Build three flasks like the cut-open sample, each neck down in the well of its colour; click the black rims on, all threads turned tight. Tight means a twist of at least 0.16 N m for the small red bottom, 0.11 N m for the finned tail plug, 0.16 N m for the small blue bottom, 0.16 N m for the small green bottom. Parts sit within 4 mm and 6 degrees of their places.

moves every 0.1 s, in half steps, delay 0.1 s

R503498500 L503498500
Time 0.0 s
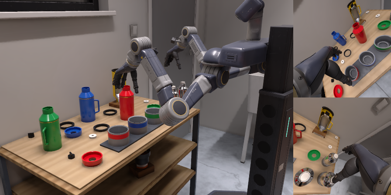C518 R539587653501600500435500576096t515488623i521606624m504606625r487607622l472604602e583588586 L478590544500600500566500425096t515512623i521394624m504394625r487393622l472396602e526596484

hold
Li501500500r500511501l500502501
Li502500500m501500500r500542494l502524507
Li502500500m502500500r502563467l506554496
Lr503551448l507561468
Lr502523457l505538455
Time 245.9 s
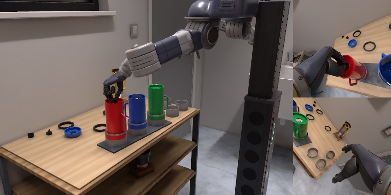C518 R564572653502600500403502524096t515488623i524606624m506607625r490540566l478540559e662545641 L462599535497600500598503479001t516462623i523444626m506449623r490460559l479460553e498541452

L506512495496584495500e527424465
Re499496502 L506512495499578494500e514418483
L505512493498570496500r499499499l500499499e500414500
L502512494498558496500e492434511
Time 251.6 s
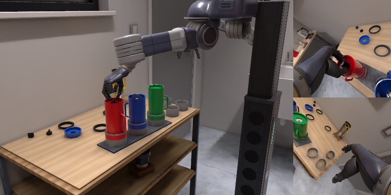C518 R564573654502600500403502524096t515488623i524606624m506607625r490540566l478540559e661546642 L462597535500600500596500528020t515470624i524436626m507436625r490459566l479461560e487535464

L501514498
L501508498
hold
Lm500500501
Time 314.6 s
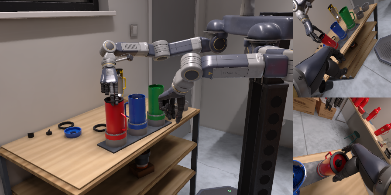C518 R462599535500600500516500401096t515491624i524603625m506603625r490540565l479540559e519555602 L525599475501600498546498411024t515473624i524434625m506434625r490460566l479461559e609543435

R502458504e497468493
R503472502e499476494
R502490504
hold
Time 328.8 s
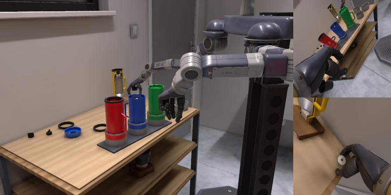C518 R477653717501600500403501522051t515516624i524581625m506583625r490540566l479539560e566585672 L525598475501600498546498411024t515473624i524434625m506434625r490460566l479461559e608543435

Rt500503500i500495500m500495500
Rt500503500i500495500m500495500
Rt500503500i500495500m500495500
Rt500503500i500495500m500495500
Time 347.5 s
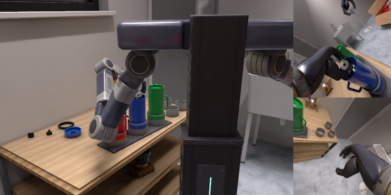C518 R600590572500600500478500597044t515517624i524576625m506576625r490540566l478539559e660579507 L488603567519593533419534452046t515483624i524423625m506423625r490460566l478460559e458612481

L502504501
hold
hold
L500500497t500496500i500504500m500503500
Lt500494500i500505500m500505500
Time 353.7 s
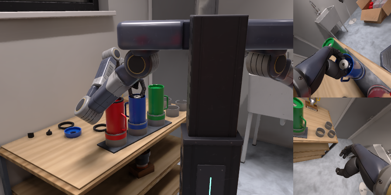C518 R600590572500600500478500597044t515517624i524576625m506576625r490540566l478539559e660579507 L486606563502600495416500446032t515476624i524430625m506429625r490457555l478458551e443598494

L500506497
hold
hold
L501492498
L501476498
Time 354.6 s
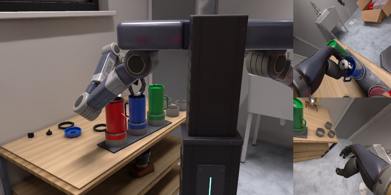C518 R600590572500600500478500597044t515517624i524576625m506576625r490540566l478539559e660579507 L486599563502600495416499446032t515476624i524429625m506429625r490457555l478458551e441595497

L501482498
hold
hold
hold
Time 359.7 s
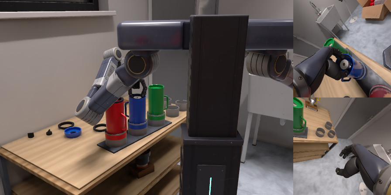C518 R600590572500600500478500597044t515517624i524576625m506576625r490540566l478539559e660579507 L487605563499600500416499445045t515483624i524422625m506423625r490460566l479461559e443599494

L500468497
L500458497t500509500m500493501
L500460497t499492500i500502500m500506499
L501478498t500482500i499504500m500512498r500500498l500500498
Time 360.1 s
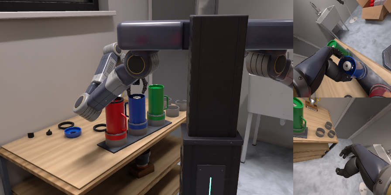C518 R600590572500600500478500597044t515517624i524576625m506576625r490540566l478539559e660579507 L487600563499600499416499445066t516497624i524422625m506410627r490460566l479461559e441595497

L501494498t499496500i500499500m500503499r499500500l500500501
Lt500496500i500498500m501505500r500500501l500500501
Lt500498500i500499500m501502500r500500501l500500501
L485502497500498497500
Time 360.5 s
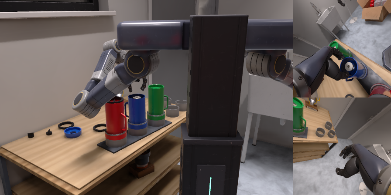C518 R600590572500600500478500597044t515517624i524576625m506576625r490540566l478539559e660579507 L487596563499600499416499445051t515487625i523424625m506418626r490460565l479461559e440593499

L452506495500490490500t500507501i500492502m500492500
L421510493500484483500t500520500i500482501m500480500
L404514490501480481500t500525499i500475499m500477500e503516448
L398516489500478483500t500518498m500484499e500510451
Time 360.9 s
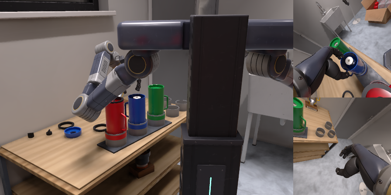C518 R600590572500600500478500597044t515517624i524576625m506576625r490540566l478539559e660579507 L477597563506600499420504440064t515493626i524414627m507412626r490460566l479461560e441596493

L397518490499476484500e502506462
L398520489498474486500e501504471
L399520487496474488500e497500476
L399520487497472490500e495496479
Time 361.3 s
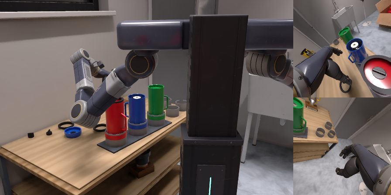C518 R600590572500600500478500597044t515517624i524576625m506576625r490540566l478539559e660579507 L455602561520598500434513426096t515510624i524396625m507396625r490460566l479461560e441598483

L399520487497470493500e491492481
L402522487496470495500e490488486
L402522487495470497500e490486490
L402524487496470499500e489486492
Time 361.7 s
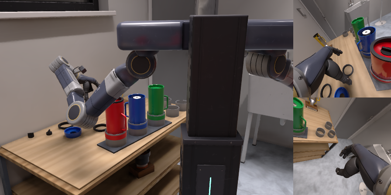C518 R600590572500600500478500597044t515517624i524576625m506576625r490540566l478539559e660579507 L435606559526597503451515414096t515510624i524396625m507396625r490460566l479461560e440597479

L403526485496468502500e487486491
L403526485495466504500
L404528483495466504500
L406528484494468505500
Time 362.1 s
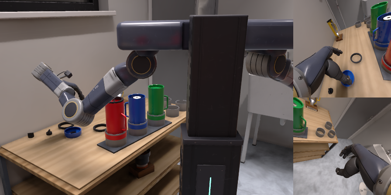C518 R600590572500600500478500597044t515517624i524576625m506576625r490540566l478539559e660579507 L410613556525597505476512404096t515510624i524396625m507396625r490460566l479461560e437593477

L407530486494468508500
L408532484493466510500e487482501
L408534484492466511500e487480501
L410536482494466513500e487482508
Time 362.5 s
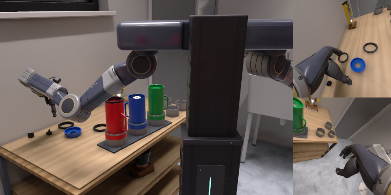C518 R600590572500600500478500597044t515517624i524576625m506576625r490540566l478539559e660579507 L391619554521598507497507400096t515510624i524396625m507396625r490460566l479461560e434589478

L413540485494468513500e491484513
L414544486492468514500e489482519
L419552487492468514500
L429554486492470514500
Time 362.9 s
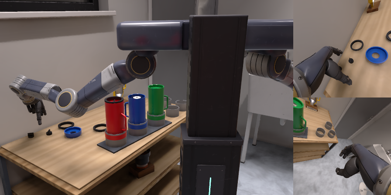C518 R600589572500600500478500597044t515517624i524576625m506576625r490540566l478539559e660579507 L368630549510599504525502403096t515510624i524396625m507396625r490460566l479461560e431585481

L448556490492474514500
L469546495495480511500
L490524497498490506500
L500504500
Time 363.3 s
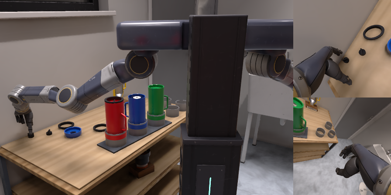C518 R600590572500600500478500597044t515517624i524576625m506576625r490540566l478539559e660579507 L355642547501600500544500410096t515510624i524396625m507396625r490460566l479461560e431583486

hold
hold
hold
hold
L504496501
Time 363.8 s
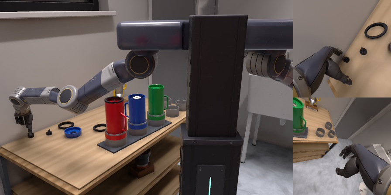C518 R600590572500600500478500597044t515517624i524576625m506576625r490540566l478539559e660579507 L355643547500600500545500411096t515510624i524396625m507396625r490460566l479461560e431584486

hold
hold
hold
L502518497
L502538497
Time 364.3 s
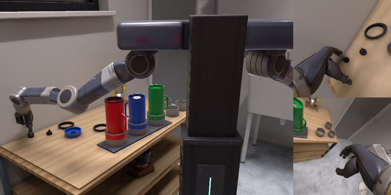C518 R600590572500600500478500597044t515517624i524576625m506576625r490540566l478539559e660579507 L355642547500600500545500411096t515510624i524396625m507396625r490460566l479461560e431584485

L503538500
L503528500
L501514498
hold
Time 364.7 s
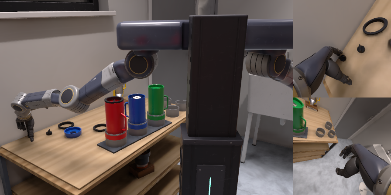C518 R600590572500600500478500597044t515517624i524576625m506576625r490540566l478539559e660579507 L355650547500600500545500410096t515510624i524396625m507396625r490460566l479461560e432585489

L501496498
hold
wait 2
Lt500493501i500505500m500505500
hold
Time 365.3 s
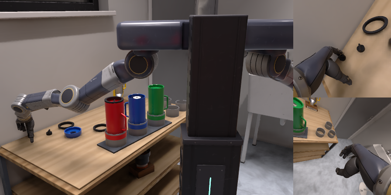C518 R600590572500600500478500597044t515517624i524576625m506576625r490540566l478539559e660579507 L355651547500600500545500410096t515510624i524396625m507396625r490460566l479461560e432585489

Lt500494500i500505500m500506500
Lt500496500i500505500m500505500
Lt500496500i500506500m500505500
Lt500495500i500505500m500505500
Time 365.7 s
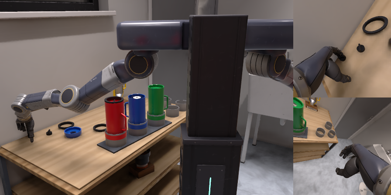C518 R600590572500600500478500597044t515517624i524576625m506576625r490540566l478539559e660579507 L355651547500600500545500410083t515502624i523405625m507404625r490460566l479461560e432585489

Lt500495500i500505500m500505500
Lt500495500i500505500m500505500
Lt500495500i500505500m500505500
Lt500495500i500505500m500505500
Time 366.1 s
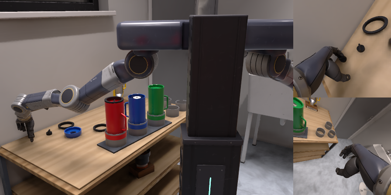C518 R600590572500600500478500597044t515517624i524576625m506576625r490540566l478539559e660579507 L355651547500600500545500410070t515496624i523411625m507410625r490460566l479461560e432585489

Lt500496500i500505500m500505500
Lt500496500i500505500m500505500
Lt500496500i500505500m500505500
Lt500496500i500505500m500505500
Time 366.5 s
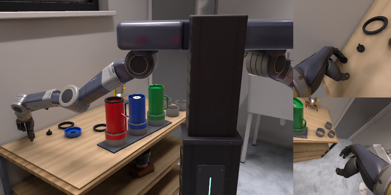C518 R600590572500600500478500597044t515517624i524576625m506576625r490540566l478539559e660579507 L355651547500600500545500410059t515491624i523417625m506416625r490460566l479461560e432585489

Lt500496500i500505500m500505500
Lt500496500i500505500m500505500
Lt500496500i500505500m500505500
Lt500496500i500505500m500505500
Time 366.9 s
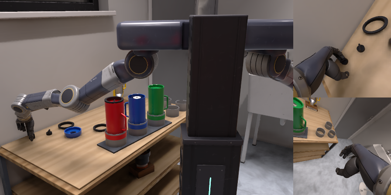C518 R600590572500600500478500597044t515517624i524576625m506576625r490540566l478539559e660579507 L355651547500600500545500410048t515486624i523423625m506422625r490460566l479461560e432585489

Lt500496500i500505500m500505500
Lt500496500i500505500m500505500
Lt500496500i500505500m500505500
Lt500495500i500505500m500505500
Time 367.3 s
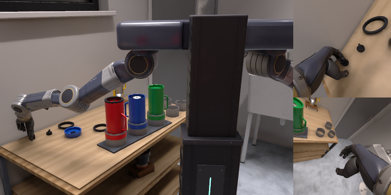C518 R600590572500600500478500597044t515517624i524576625m506576625r490540566l478539559e660579507 L355651547500600500545500410037t515481624i523430625m506428625r490460566l479461560e432585489

Lt500495500i500505500m500505500
Lt500495500i500505500m500505500
Lt500495500i500505500m500505500
Lt499495500i500505500m500505500
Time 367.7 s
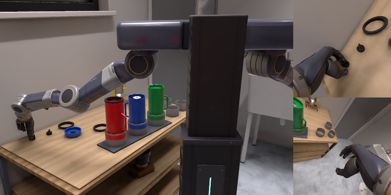C518 R600590572500600500478500597044t515517624i524576625m506576625r490540566l478539559e660579507 L355651547500600500545500410027t516476625i523435625m506434625r490460566l479461560e432585489

Lt499495500i500505500m500505500
Lt500495500i500505500m500505500
Lt500495500i500506500m500505500
Lt500495500i500506500m500505500
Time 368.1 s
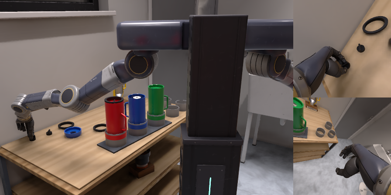C518 R600590572500600500478500597044t515517624i524576625m506576625r490540566l478539559e660579507 L355651547500600500545500410013t515470625i523442626m506441625r490460566l479461560e432585489

Lt500495500i500506500m500505500
Lt500494498i500503498m500502498
Lt502483494i498508496m499507496r500499498l500500498
Lt503473489i497512494m499511493r500500497
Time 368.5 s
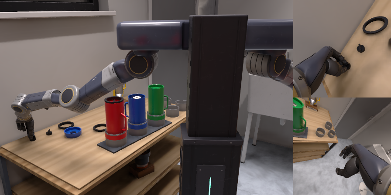C518 R600590572500600500478500597044t515517624i524576625m506576625r490540566l478539559e660579507 L355651547500600500545500410010t515469625i524445626m507443625r490460566l479461559e432585489

Lt504471488i497514494m499513494r500500497l501500497
Lr500500497
Lt504472488r500500497l501499498
Lr500500497l501499498
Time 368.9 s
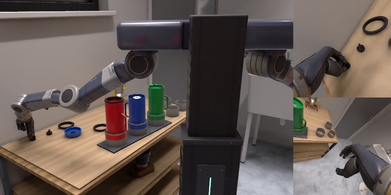C518 R600590572500600500478500597044t515517624i524576625m506576625r490540566l478539559e660579507 L355651547500600500545500410006t514467624i525444626m506447623r490460562l479461556e432585489

Lr500500497l500500498
Ll500500498
Lr500499497l500500498
hold
Ll500499498
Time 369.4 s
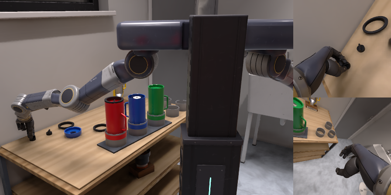C518 R600590572500600500478500597044t515517624i524576625m506576625r490540566l478539559e660579507 L355651547500600500545500410006t514467624i525444626m506447624r491459558l479460553e432585489

hold
Lr499499499
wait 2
Lt504475490i496513494m499507496l500499500
Lt503485495i497506497m500500499r500500502l500500501
Lt501497499i499498499m500493501r500501507l501502506
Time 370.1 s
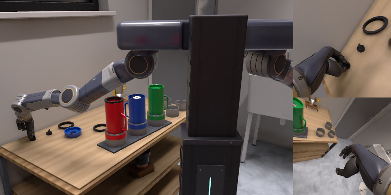C518 R600590572500600500478500597044t515517624i524576625m506576625r490540566l478539559e660579507 L355651547500600500545500410006t514467624i525443626m506447623r490458556l478459551e432585489

Lt501502500i500495500m501491502r500501505l501502507
Li499496499m501492502
Li499497500m500496501r500500502l500500503
L504498498
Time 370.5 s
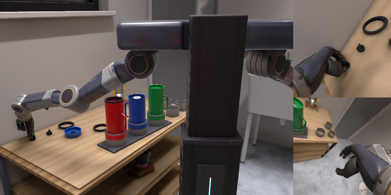C518 R600590572500600500478500597044t515517624i524576625m506576625r490540566l478539559e660579507 L355651547500600500545500410014t515468624i524439625m507439625r490459562l479461558e432585489

L506498499i500500501r500500502
L507496497i500501500r500500502
L507496497
L506498499
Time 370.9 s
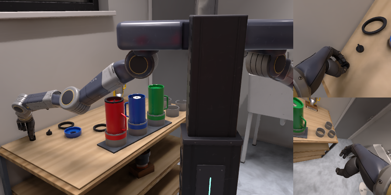C518 R600590572500600500478500597044t515517624i524576625m506576625r490540566l478539559e660579507 L356651547500600500545500410015t515468624i523438626m506438625r490459565l479461559e432586488

L504498498r500500501
hold
hold
hold
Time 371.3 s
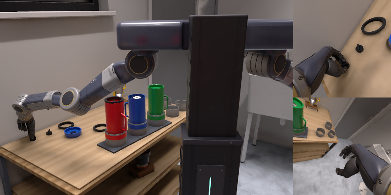C518 R600590572500600500478500597044t515517624i524576625m506576625r490540566l478539559e660579507 L356651547500600500545500411015t515468624i523439625m506438625r490459566l479461559e433586487

Lt500495500i500505500m500505500
hold
Li500505500m500505500
Lt500501500i500505500m500500499
Lt501492498i500503499m500504498
